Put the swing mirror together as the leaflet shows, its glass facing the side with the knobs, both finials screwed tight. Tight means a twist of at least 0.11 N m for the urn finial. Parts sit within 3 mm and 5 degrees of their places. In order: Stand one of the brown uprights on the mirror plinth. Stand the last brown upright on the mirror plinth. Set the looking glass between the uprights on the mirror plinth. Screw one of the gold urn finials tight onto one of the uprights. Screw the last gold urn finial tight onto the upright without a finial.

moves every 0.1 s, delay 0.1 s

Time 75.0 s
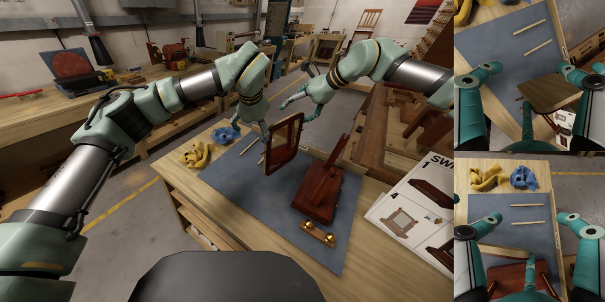C542 R569569389459579545588520543100t500442647i550529647m451532646e617533296 L531575363524587542543451576100t500558646i550471647m452466647e451544321 E500541

R533488487497485498500 L562491478498484483500e546497495
R532488485497486498500m491467496 L561490478499485484500m489532497e546496493
R529490483498489499500 L555491480501487487500m491533497e542492491
R525492481497493500500 L546492483502489489500e536491491
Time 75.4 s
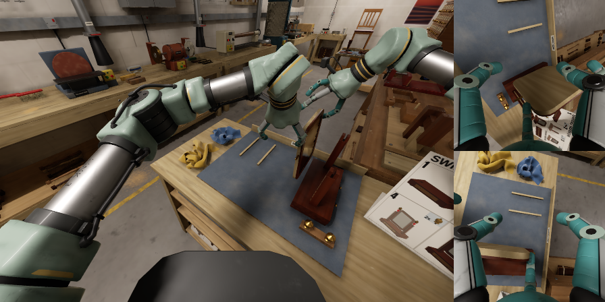C542 R581566387456581538580516558101t500442647i550529647m450532646e618532295 L550574355531585542527450582102t500558646i550471647m449464646e462542320 E500541

R517495482497497501500m492467496 L532494488502491492500m493534497e527491492
R509496484 L520494494m494535497e519493494
R501497488 L510496500m495535497e512497496
Lm495536497
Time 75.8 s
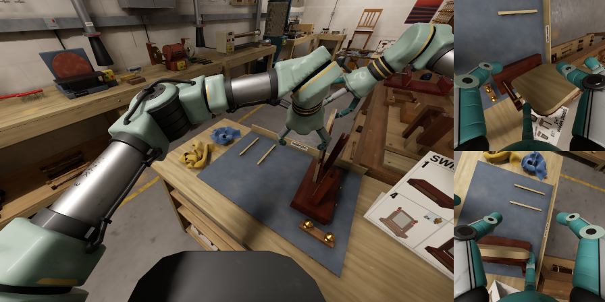C542 R589565383455582536576514564100t500442647i550529647m451532647e620532293 L561573349534583543520448583103t500558646i550471647m449464646e471538317 E500541

L501496506m496536497
Lm497536497
Lm497537497
hold
